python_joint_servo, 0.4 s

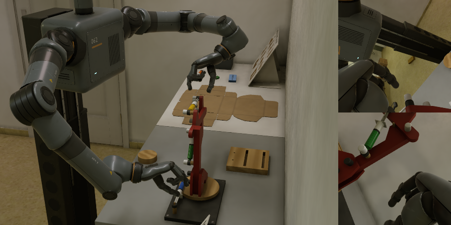R joints 49 73 -107 101 -84 -49 140, 495 -184 141, 69 14 -71, 50 61 61, 12, tips 16 27 123, 25 67 125, 6 44 75, -13 40 67. L joints 44 74 -37 114 138 -92 -121, 418 157 349, 5 -52 -85, 95 30 -12, 34, tips 17 -12 124, 27 -81 125, 6 -44 75, -13 -41 67. Torso joints 760. Base. Camera 964 -1222 907, -40 82 -41, 90 43 -1
right.servo_j([0.861, 1.275, -1.876, 1.763, -1.463, -0.859, 2.442])
right.gripper.move(0.012)
right.move_thumb(0.016, 0.027, 0.123)
right.move_index(0.025, 0.067, 0.125)
right.move_middle(0.006, 0.044, 0.075)
right.move_ring(-0.013, 0.040, 0.067)
left.servo_j([0.773, 1.285, -0.641, 1.981, 2.402, -1.601, -2.109])
left.gripper.move(0.034)
left.move_thumb(0.017, -0.012, 0.124)
left.move_index(0.027, -0.081, 0.125)
left.move_middle(0.006, -0.044, 0.075)
left.move_ring(-0.013, -0.041, 0.067)
torso.move(0.760)
base.move(0.000, 0.000, 0.000)

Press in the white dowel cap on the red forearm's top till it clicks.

right.move_thumb(0.016, 0.026, 0.123)
right.move_middle(0.006, 0.044, 0.074)
left.servo_j([0.766, 1.287, -0.643, 1.977, 2.396, -1.608, -2.125])
left.move_index(0.027, -0.080, 0.125)
base.move(0.000, 0.000, -0.001)
